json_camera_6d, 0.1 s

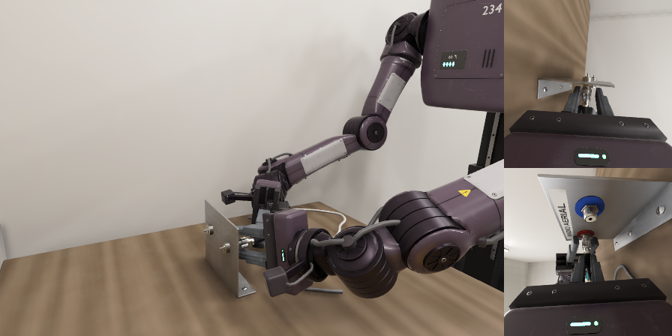R 13 118 567, -14 36 -92, -8 92 37, 9. L -18 121 542, -72 4 69, -10 -99 -4, 28. Camera 1133, 2 -97 -25
{"right": {"position": [0.013, 0.118, 0.567], "rotation": [-0.986, -0.131, 0.102, -0.084, 0.924, 0.374], "gripper": 0.009}, "left": {"position": [-0.018, 0.121, 0.542], "rotation": [-0.688, 0.096, -0.720, -0.097, -0.994, -0.039], "gripper": 0.028}}

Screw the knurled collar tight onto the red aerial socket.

{"right": {"position": [0.011, 0.118, 0.567], "rotation": [-0.986, -0.132, 0.106, -0.083, 0.924, 0.373], "gripper": 0.000}, "left": {"position": [-0.016, 0.124, 0.543], "rotation": [-0.685, 0.149, -0.713, -0.019, -0.982, -0.188], "gripper": 0.020}}
